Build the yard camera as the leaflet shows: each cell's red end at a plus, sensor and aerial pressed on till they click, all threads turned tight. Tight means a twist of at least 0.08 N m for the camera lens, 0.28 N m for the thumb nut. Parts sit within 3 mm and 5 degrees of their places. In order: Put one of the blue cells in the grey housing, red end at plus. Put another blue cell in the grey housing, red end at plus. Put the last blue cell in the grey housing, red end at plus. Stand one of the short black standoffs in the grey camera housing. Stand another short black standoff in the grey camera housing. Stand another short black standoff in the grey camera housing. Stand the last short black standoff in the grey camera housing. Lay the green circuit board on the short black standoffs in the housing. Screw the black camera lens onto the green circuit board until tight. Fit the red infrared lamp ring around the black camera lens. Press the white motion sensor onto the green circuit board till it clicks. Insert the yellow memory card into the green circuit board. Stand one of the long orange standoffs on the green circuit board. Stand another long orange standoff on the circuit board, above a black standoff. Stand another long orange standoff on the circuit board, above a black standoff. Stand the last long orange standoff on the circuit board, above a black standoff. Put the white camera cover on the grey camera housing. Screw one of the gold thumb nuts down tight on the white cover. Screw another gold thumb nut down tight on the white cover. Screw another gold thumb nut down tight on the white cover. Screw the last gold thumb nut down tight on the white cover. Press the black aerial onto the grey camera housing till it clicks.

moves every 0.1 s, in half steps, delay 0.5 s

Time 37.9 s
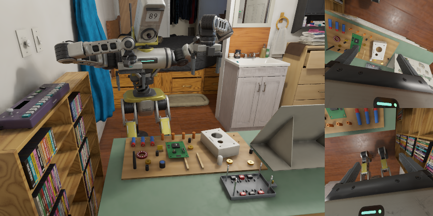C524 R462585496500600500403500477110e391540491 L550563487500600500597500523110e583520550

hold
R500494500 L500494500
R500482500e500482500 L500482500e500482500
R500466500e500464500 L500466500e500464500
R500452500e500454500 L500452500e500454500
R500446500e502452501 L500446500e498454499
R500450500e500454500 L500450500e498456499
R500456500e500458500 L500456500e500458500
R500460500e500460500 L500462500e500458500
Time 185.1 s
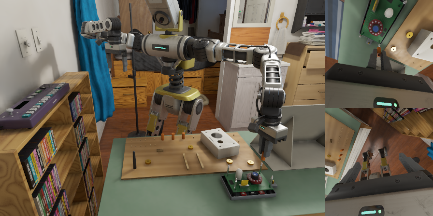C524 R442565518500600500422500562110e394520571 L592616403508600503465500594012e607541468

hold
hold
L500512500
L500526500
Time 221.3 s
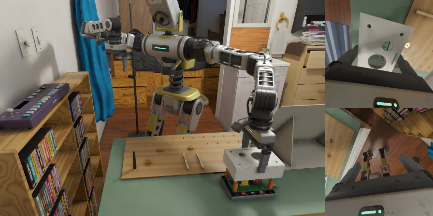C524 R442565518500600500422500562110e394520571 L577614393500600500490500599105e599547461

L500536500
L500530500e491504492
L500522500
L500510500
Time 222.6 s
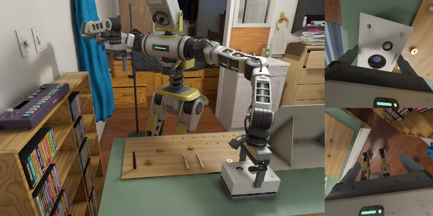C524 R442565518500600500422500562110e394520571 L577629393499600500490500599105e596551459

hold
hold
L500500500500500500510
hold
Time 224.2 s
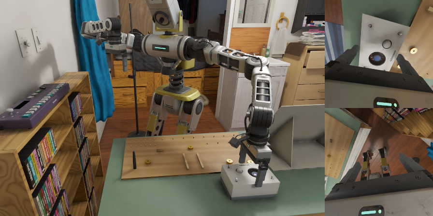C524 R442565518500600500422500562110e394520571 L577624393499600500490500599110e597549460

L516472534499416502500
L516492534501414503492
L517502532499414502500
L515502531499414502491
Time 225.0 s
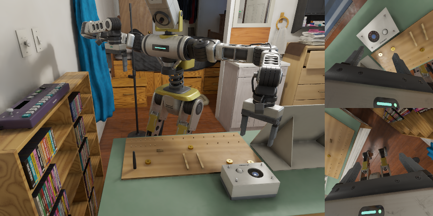C524 R442565518500600500422500562110e394520571 L581599403498600497419500559082e609539471

L517500532497412501500
L518500535498412499491
L518500535498414499500
L519500534498414499492
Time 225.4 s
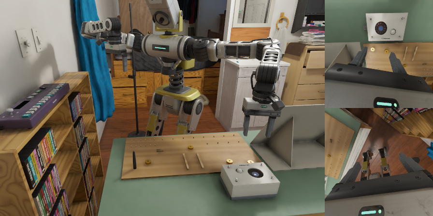C524 R442565518500600500422500562110e394520571 L585599410500600495400500499064e614534478

L517506532499416497500e509492520
L515516531501424498500
L510544521500448500500
L505572510500474500500
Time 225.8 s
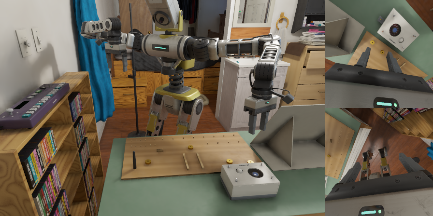C524 R442565518500600500422500562110e394520571 L589599417504600494421500439047e617531485

L501586503500490500500
L500590500
L501594503
L502592501
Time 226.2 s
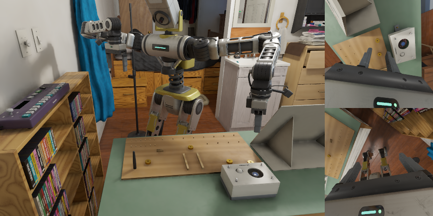C524 R442565518500600500422500562110e394520571 L592603423508600497463500407039e618529488

L500568500
L497544501
L498522499
L500508500
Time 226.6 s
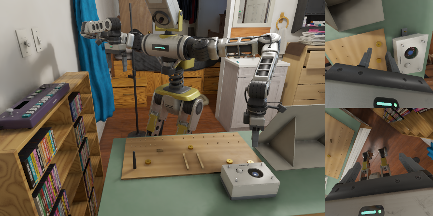C524 R442565518500600500422500562110e394520571 L592622424509600497467501406039e615532481

hold
hold
hold
L502514497
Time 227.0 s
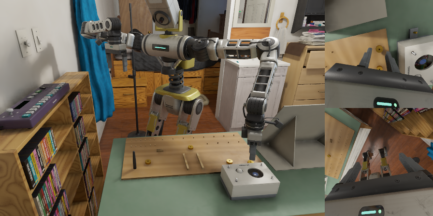C524 R442565518500600500422500562110e394520571 L592633424508600497467500406039e613535477

L502528494
L500534496
L500530500
L499520502
L500510500
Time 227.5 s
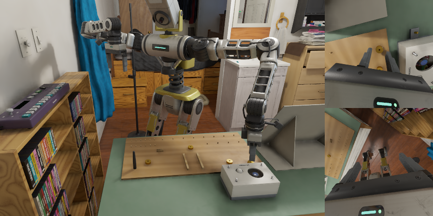C524 R442565518500600500422500562110e394520571 L592633424508600497467500406039e613535477

hold
hold
L500500500500500500477
hold
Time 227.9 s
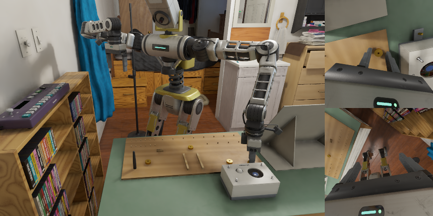C524 R442565518500600500422500562110e394520571 L592640423508600497467500406039e611538474

hold
hold
hold
L500498500500500500493
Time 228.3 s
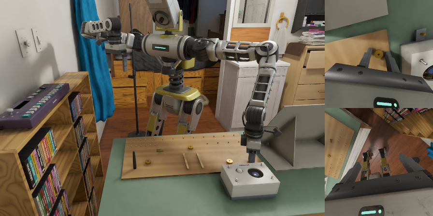C524 R442565518500600500422500562110e394520571 L592641423508600497467500406039e611538474

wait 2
L500500500
L500498500
L496486500
L488470497
L467450488
L449436479500496500500
L452434471501476498500
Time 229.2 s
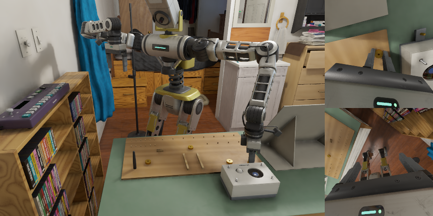C524 R442565518500600500422500562110e394520571 L592641423508600497467500406022e611538474

L466440464501452498500
L485450460500432500500
L499458461500422500500
L504462460500418500500
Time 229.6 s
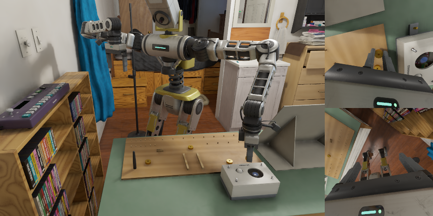C524 R442565518500600500422500562110e394520571 L586631421508600497468500405022e612537475

L509466460500418500500
L531480463500428500500
L549494468500442500500
L547510478500462500500
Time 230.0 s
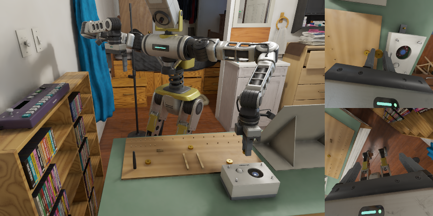C524 R442565518500600500422500562110e394520571 L582619413509600501513500401022e609539471

L531518489498482499500
L515514495498494499500
hold
hold
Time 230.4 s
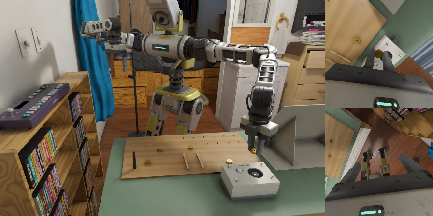C524 R442565518500600500422500562110e394520571 L588615405507600506562501421022e606541468

hold
hold
hold
hold
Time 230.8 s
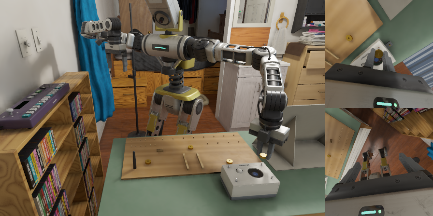C524 R442565518500600500422500562110e394520571 L592617403506600506568500427022e606542467

L502510501
L502520501
L502526501
L500526500
L500528500
L500526500
L500516500
hold
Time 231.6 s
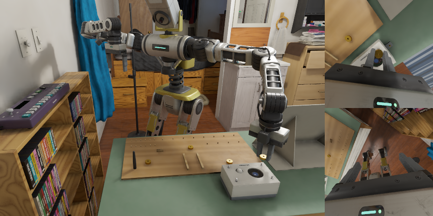C524 R442565518500600500422500562110e394520571 L592620404506600506568500427022e605543467

hold
hold
L500502500500500500510
L500502500500500500507
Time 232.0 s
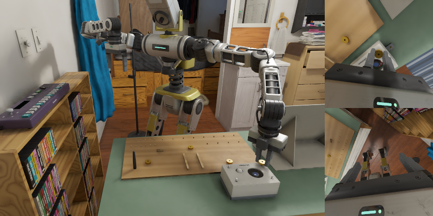C524 R442565518500600500422500562110e394520571 L592626404506600506568500427022e604544466

hold
hold
hold
hold
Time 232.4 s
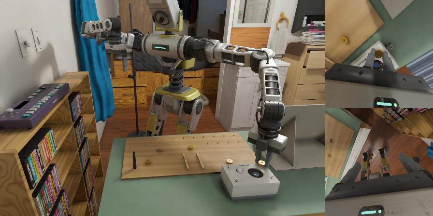C524 R442565518500600500422500562110e394520571 L592626404506600506568500427028e604544466

L499498497495500504500
L498498496492500509500
L498498499492500509500
L499500502494500506500
L500500500
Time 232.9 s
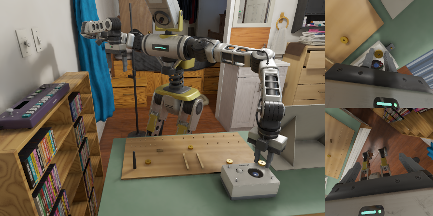C524 R442565518500600500422500562110e394520571 L592626404506600506568500427029e604544466

L500500500499500502492
L498500499
hold
hold
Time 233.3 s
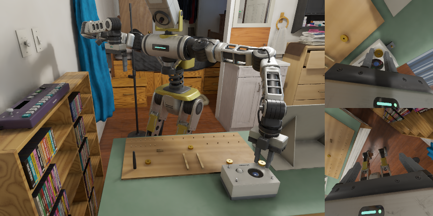C524 R442565518500600500422500562110e394520571 L592626403501600501568500427029e606542468

L500500500500508500500
L500500500500548500500
L500500500500590500500
L500500500500610500500
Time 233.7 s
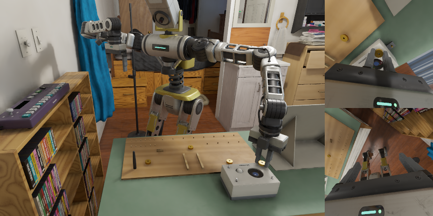C524 R442565518500600500422500562110e394520571 L592626403500600500568500427023e606542468

L500500500500616500500
L500500500500616500500
L500500500502616501500
L500500500502616501500
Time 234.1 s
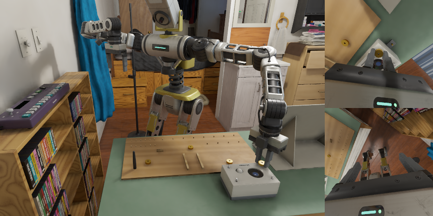C524 R442565518500600500422500562110e394520571 L592626403500600500540500408023e606542468

L500500500500616500500
L500500500500616500500
L500500500500616500500
L500500500500616500500
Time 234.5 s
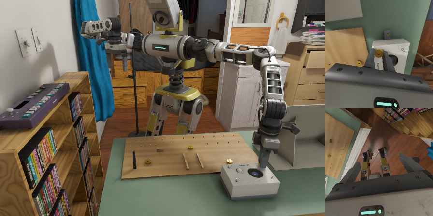C524 R442565518500600500422500562110e394520571 L592626403500600500467500405023e606542468

L500500500500616500500
L500500500500616500500
L502500501500616500500
L502500501500614500500
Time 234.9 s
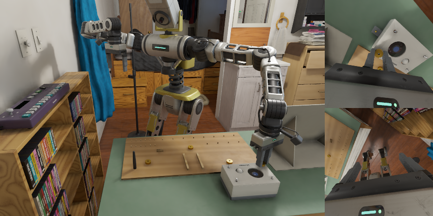C524 R442565518500600500422500562110e394520571 L592626403500600500404500473023e606542468

L502500501500614500500
L502500501500616500500
L502500501500616500500
L502500501500616500500
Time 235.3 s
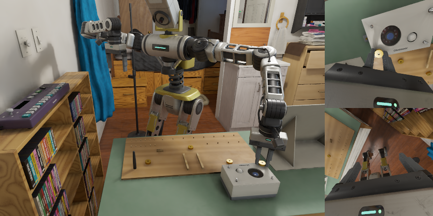C524 R442565518500600500422500562110e394520571 L592626403500600500417500555023e606542468

L502500501501616498500
L502500501501616498500
L503500499500616500500
L501500498500616500500
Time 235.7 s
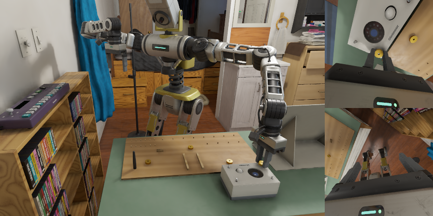C524 R442565518500600500422500562110e394520571 L592626403500600500487500599023e607542468

L501500498501610498500
L501500498501592498500
L501500498500568500500
L500500500500540500500
